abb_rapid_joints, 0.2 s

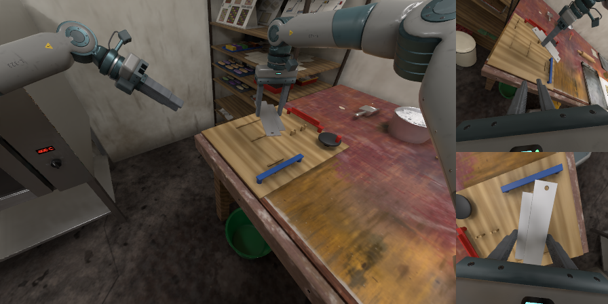R joints 115 16 -124 61 -55 81 30, 754 -156 164, 0 1 -100, -8 100 1, 73. L joints 102 51 -89 94 -52 62 11, 658 161 246, 13 -73 -67, -51 -63 59, 24. Torso joints 604. Base. Head 0 42. Camera 140 1 515, 74 0 -67, 0 -100 0
T_ROB_R: MoveAbsJ [115.1,15.7,-123.6,60.8,-55.5,80.6,30.2], vmax, fine, tool0;
T_ROB_R: g_MoveTo 73.5;
T_ROB_L: MoveAbsJ [101.8,51.3,-88.5,94.3,-52.3,61.7,11.0], vmax, fine, tool0;
T_ROB_L: g_MoveTo 24.5;
Set_torso [603.8];
Set_base [0.0,0.0,0.0];
Set_head [0.0,42.0];

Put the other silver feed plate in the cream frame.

T_ROB_R: MoveAbsJ [120.2,12.8,-125.0,65.1,-50.1,80.5,56.2], vmax, fine, tool0;
T_ROB_R: g_MoveTo 63.5;
T_ROB_L: MoveAbsJ [93.3,56.0,-83.8,94.7,-40.4,52.9,12.1], vmax, fine, tool0;
Set_base [-0.1,-0.1,0.0];
Set_head [-0.2,41.9];
